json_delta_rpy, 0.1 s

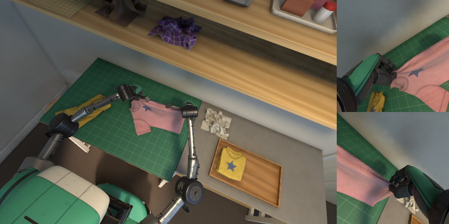R 712 -189 181, 0 0 -100, 99 14 0, 0, tips 17 45 121, 22 61 125, 4 59 124, -13 56 122, -27 58 109. L 675 82 184, 1 -1 -100, -99 -15 -1, 0, tips 17 -46 122, 22 -60 125, 4 -58 124, -13 -54 122, -28 -56 109. Base. Camera 220 -203 1007, 48 10 -87, 39 -91 12

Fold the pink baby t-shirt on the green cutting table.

{"right": {"position": {"x": 0.1, "y": 0.0, "z": 7.9}, "rotation": {"roll": 0.0, "pitch": 0.1, "yaw": -0.2}}, "left": {"position": {"x": 0.3, "y": -0.1, "z": 8.4}}}
